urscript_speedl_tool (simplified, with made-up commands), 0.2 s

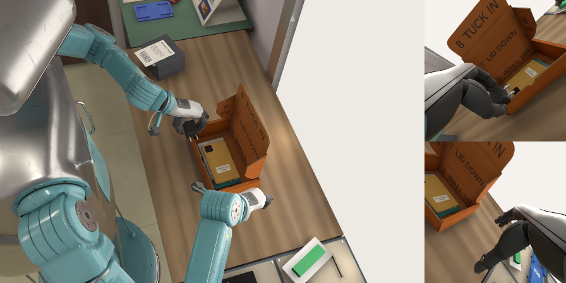R 143 957 394, -1 100 0, 84 1 55, 96, tips 15 -9 124, 21 102 125, 4 102 126. L 2 965 649, 8 100 3, -95 8 -31, 33, tips 15 -22 124, 21 -69 125, 4 -70 126. Base. Camera 1883, 5 84 53, 100 -6 0

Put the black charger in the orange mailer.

right: speedl(in_tool([0.000, 0.000, 0.000, 0.00, 0.00, 0.00]), a=5)
right: rq_move(0)
right: set_thumb([0.000, 0.000, 0.000])
right: set_index([0.000, 0.000, 0.000])
right: set_middle([0.000, 0.000, 0.000])
left: speedl(in_tool([0.154, -0.080, 0.039, -0.02, -0.01, -0.08]), a=5)
left: rq_move(206)
left: set_thumb([0.000, 0.000, 0.000])
left: set_index([0.000, 0.000, 0.000])
left: set_middle([0.000, 0.000, 0.000])
set_base([0.000, 0.000, 0.00])
